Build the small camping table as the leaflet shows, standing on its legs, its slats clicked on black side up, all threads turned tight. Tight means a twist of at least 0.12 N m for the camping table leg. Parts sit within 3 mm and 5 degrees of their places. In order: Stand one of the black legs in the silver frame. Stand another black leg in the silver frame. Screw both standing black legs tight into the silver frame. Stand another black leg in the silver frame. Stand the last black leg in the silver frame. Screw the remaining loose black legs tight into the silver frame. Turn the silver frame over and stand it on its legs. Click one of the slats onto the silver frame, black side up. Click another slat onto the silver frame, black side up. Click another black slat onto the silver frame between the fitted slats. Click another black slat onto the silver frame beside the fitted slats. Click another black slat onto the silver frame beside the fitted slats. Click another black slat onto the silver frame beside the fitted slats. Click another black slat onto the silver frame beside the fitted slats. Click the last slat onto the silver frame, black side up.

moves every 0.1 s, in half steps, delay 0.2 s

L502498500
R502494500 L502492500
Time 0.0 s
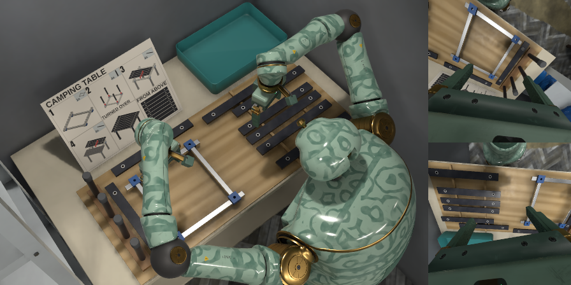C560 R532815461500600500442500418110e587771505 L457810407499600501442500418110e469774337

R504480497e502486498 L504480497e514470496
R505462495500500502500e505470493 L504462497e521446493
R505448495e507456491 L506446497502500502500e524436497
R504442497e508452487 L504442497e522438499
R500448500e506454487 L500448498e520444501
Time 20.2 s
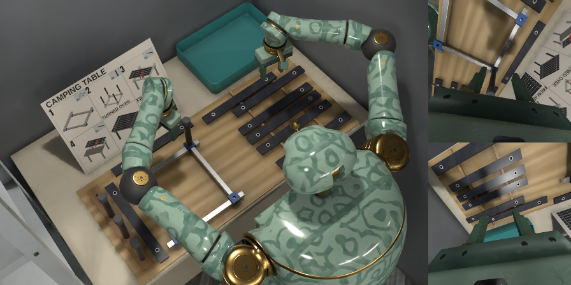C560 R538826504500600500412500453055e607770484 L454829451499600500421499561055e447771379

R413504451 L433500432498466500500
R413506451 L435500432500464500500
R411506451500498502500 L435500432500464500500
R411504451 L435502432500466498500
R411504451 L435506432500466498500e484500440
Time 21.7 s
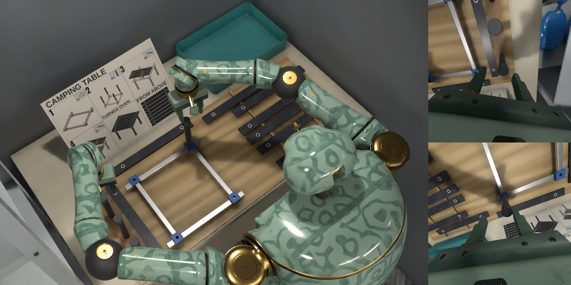C560 R473831469501600500412500452055e543775456 L409837407500600500403500476055e431778337

hold
hold
L500500500
hold
hold
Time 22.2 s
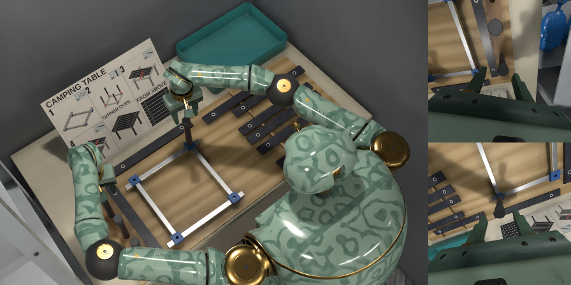C560 R469831467500600500412500452055e540776453 L409837407500600500403500476055e431778337

hold
R502498500
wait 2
R500516502500500500495 L494518499500500502495
R500536502 L488538500498500502500
R500548502 L488548500
R500546502 L494548501
R502542500 L500542500
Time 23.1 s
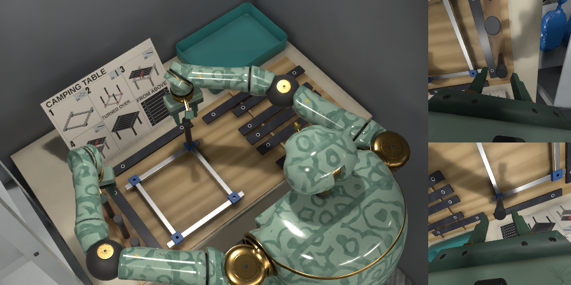C560 R469834468500600500412500452050e540778453 L408842407499600500403499476050e431780338

R502534498 L500534498
R500518500 L500522498
R500508500
hold
L502498500
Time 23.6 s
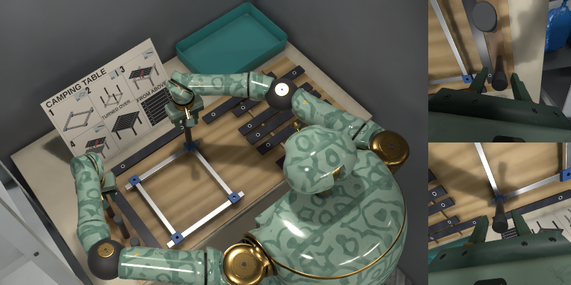C560 R469844468500600500412500452050e540784454 L407852407499600499403499476050e431784339

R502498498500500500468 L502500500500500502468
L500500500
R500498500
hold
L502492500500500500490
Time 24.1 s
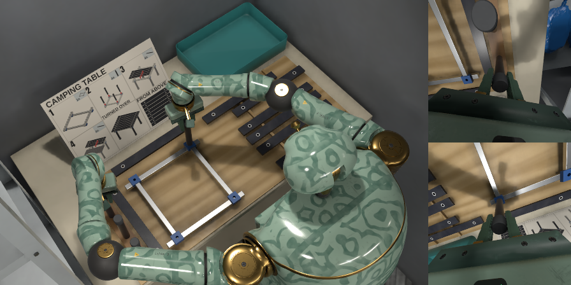C560 R469845468500600500412500452026e540784454 L407852407498600500403498476028e431785339

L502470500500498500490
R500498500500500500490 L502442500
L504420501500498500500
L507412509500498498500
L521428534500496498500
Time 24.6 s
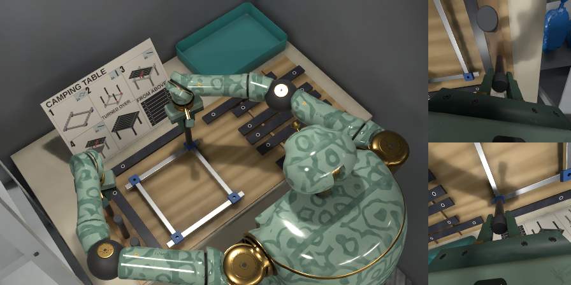C560 R469845468500600500412500452025e540784453 L407846407498600500403498475026e431782338

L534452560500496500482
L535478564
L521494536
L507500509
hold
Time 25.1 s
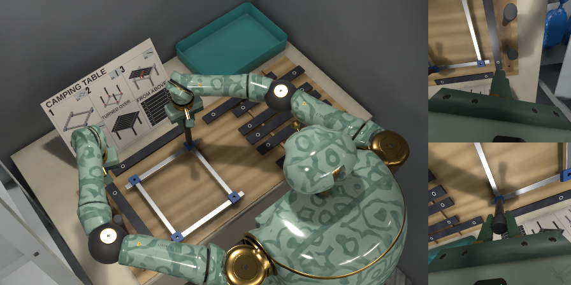C560 R469845468500600500412500452025e540784453 L412831416499600500404499473000e433775347

hold
L499500496500500500540
L494510483500500500540
L486520468500500500536
L480526456
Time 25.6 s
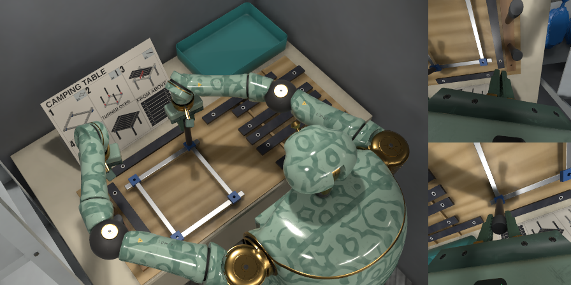C560 R469845468500600500412500452025e540784453 L413831419499600500404499472019e433775348

L478526453
L483522462
L488514473
L494506487
L497502494
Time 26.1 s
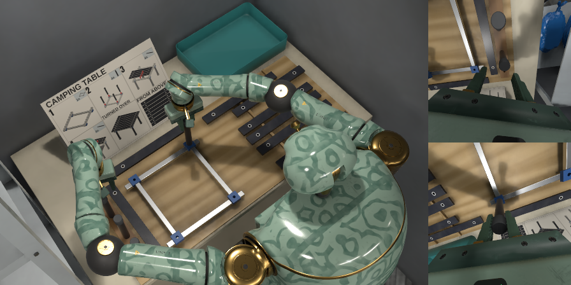C560 R469845468500600500412500452025e540784453 L408837409499600500404499472055e431778339

L500500498
hold
hold
hold
L502498500
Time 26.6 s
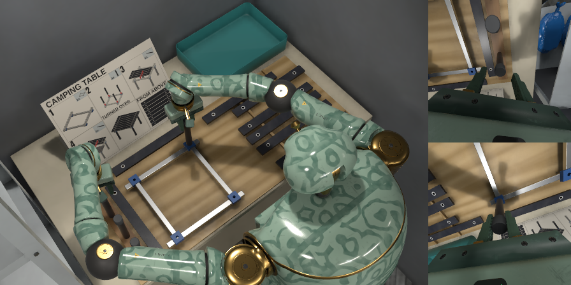C560 R469845468500600500412500452025e540784453 L407838407499600500404499472055e431779338

hold
hold
hold
hold
hold
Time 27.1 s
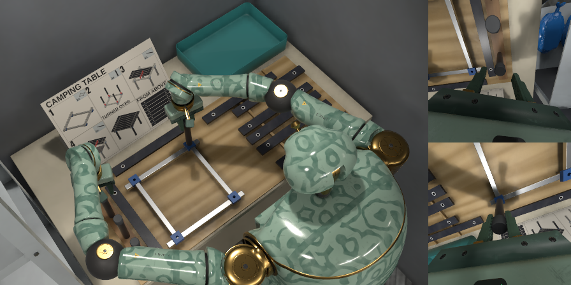C560 R469845468500600500412500452025e540784453 L407838407499600500404499472055e431779338

L500518498500500500495
L500536498
L499546496
L500546498
L502540500
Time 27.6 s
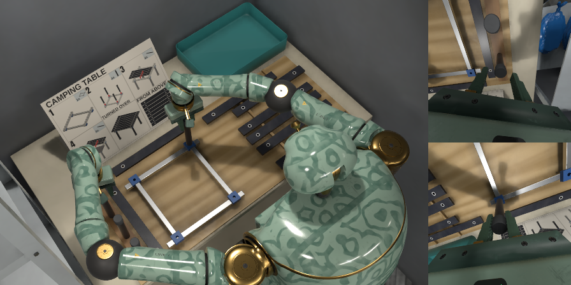C560 R469845468500600500412500452025e540784453 L407842407499600500404499472050e431781338

L502532500
L502520500
hold
hold
L502498498500500500468
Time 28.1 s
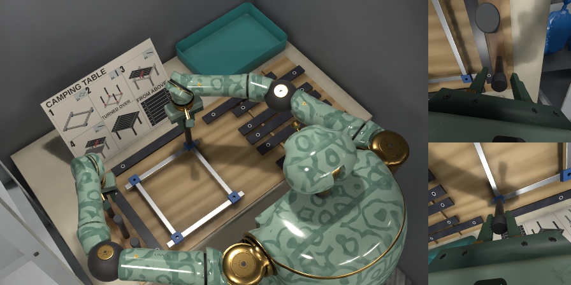C560 R469845468500600500412500452025e540784453 L407852407499600500404499472050e431785338

hold
hold
L500500500
L500494500500500500490
L500470500500500500490
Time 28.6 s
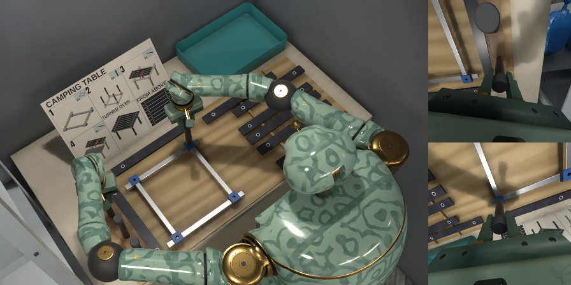C560 R469845468500600500412500452025e540784453 L407852407499600500404499472025e431786338

L502442500
L504418503500498500500
L508412511
L519428536500498500500
L532452560500496500500
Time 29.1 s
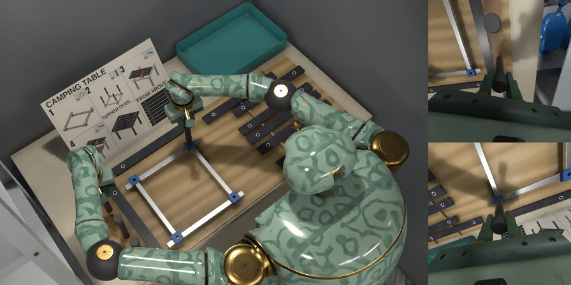C560 R469845468500600500412500452025e540784453 L407842407499600500404499472025e431781338

L540478577
L545494585500498500500
L545502585500498500500
L543500579502496500500
L534500562
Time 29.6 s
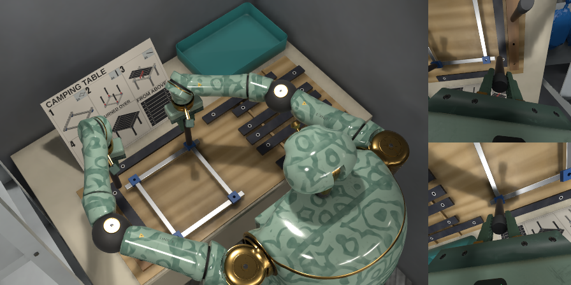C560 R469845468500600500412500452025e540784453 L415831423499600499405499470025e434776352

L524500545
L513500524500498500500
L507500509
hold
hold
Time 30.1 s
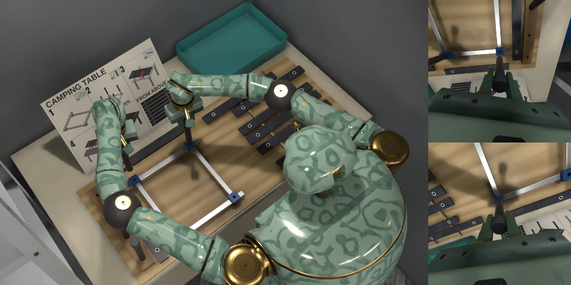C560 R469845468500600500412500452025e540784453 L423831438500600499406499467025e439777367

L506520487e492506487
L513542478e486514474
L510544481
L505534491
L502522500
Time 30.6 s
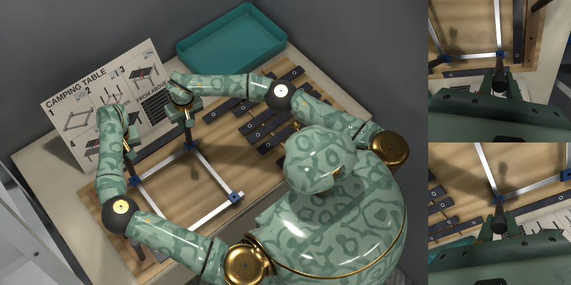C560 R469845468500600500412500452025e540784453 L425837435499600500406499467025e437778364

L502514500
L500508500
L500510500
L502510500
L502512498
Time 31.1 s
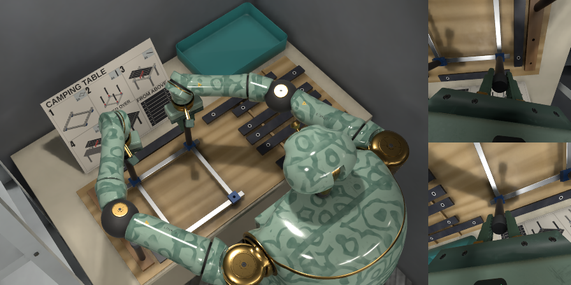C560 R469845468500600500412500452025e540784453 L425842435500600500406499467025e436781363

hold
hold
hold
L502492498
L502472500
L500458500
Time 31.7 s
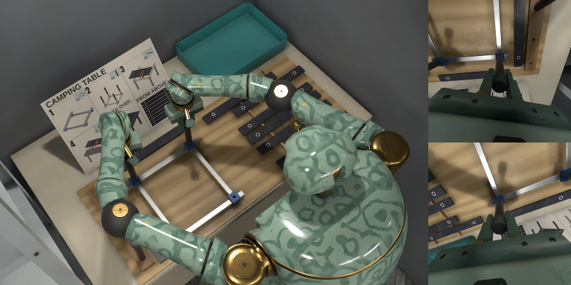C560 R469845468500600500412500452025e540784453 L425843435499600500406499467025e436782363

L500462500
L497480508
L496492517
L498498514
L499498506
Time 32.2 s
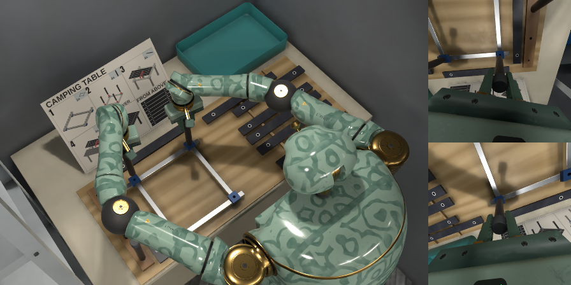C560 R469845468500600500412500452025e540784453 L424836436500600500406500467025e437778364

hold
hold
hold
L503504490
L503510479
L504520481
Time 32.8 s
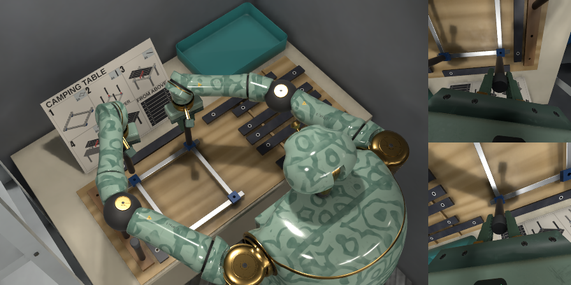C560 R469845468500600500412500452025e540784453 L424836438500600500406499467025e438778366

L501526492
L502522498
L502514500
L502510500
L500510500
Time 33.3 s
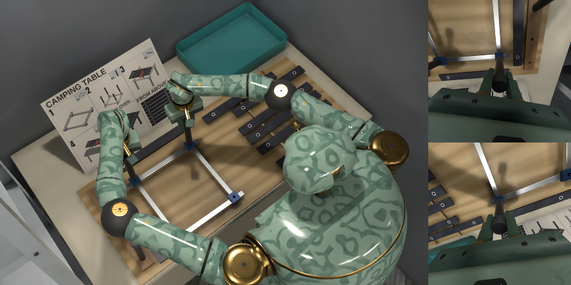C560 R469845468500600500412500452025e540784453 L424841435500600499406499467025e436781363

L500510498
L502508498
hold
hold
hold
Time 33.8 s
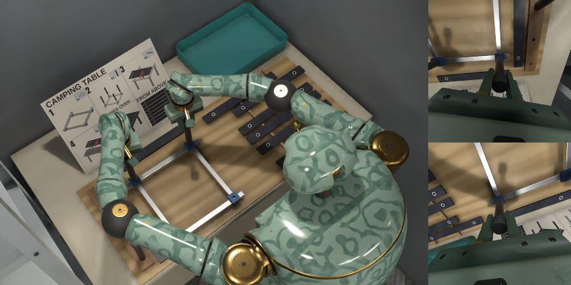C560 R469845468500600500412500452025e540784453 L424844435499600500406499467025e436782363

R500498500500546500500 L500502500500548500500
R502498500500590500500 L500502500500594500500
R502500500500610500500 L500502500500612500500
R500500500500610500500 L500502500500614500500
R500500500500610498500 L500502500500614500500
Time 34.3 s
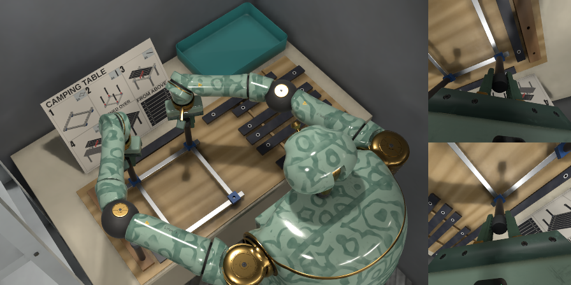C560 R469845468500600500400500492025e540784453 L424844435499600500400499509025e436782363

R500500500500612500500 L500502500500616500500
R500500498500610500500 L500502500500614500500
R500500498500610498500 L500502500500614500500
R500500498500612498500 L498502500500616500500
R500500498500610500500 L498502500500616502500
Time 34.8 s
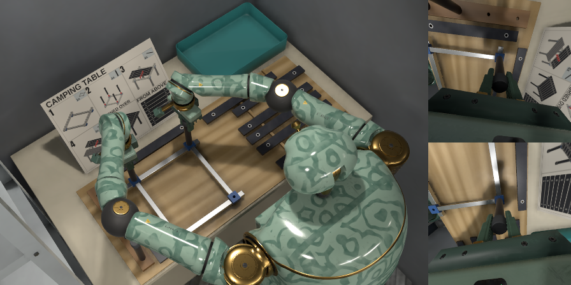C560 R469845468500600500441500581025e540785454 L425844435500600500458500591025e437780364

R500500498500612500500 L500502500500616502500
R500500500500610498500 L498502500500614502500
R500500500500610498500 L498502500500614502500
R500500500500612498500 L498502500500614502500
R502500500500612498500 L500502500500614502500
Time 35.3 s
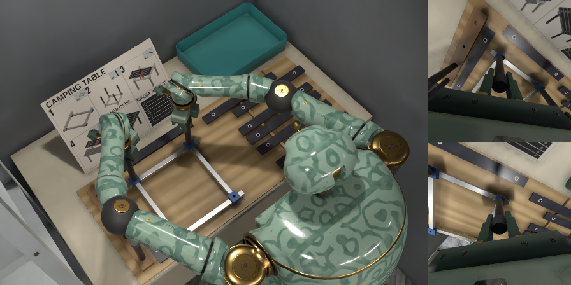C560 R469845468500600500528500596025e540786454 L425844435500600500549500587025e437778364

R502500500500612498500 L500502500500616502500
R502500500500612498500 L500502500500616502500
R502500500500610498500e500512498 L500502502500614502500
R502500500500610498500 L500502502500614502500
R502500500500612498500 L500502500500614502500
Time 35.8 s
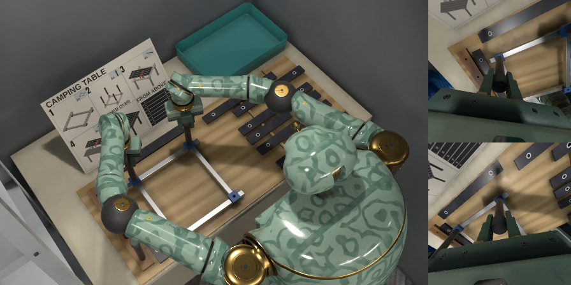C560 R469845468500600501599500516025e540786454 L424844435500600500600500491025e437777364

R504500499500612498500 L500502500500614502500
R504500499500610498500 L500502500500614502500
R504500499500610498500 L500502502500614502500
R504500499500610498500 L500502500500614502500
R504500499500612498500 L500502500500614502500
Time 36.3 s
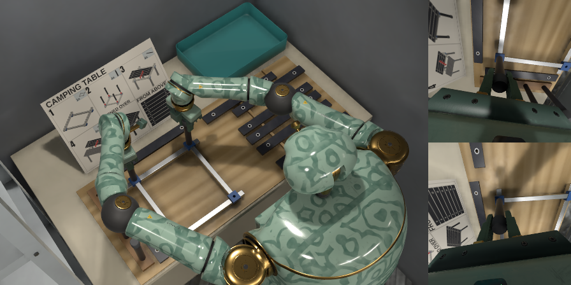C560 R469845468500600501565501424025e540788454 L424844435500600500542500409025e438775364

R504500499500612498500 L500502500500614502500
R504500499500612498500 L500502500500614500500
R504500497500602498500 L500502500500606500500
R504500497500564498500 L500502500500568502500
R504500497500526500500
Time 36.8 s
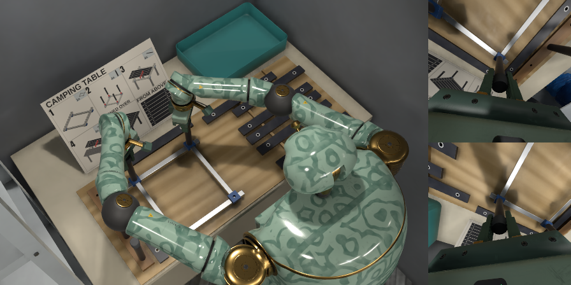C560 R469845468500600501470501405025e540790454 L424844435500600500444499417025e438774365

L500502500500506500500
hold
hold
R502500498500498498517 L500502498500498500517
hold
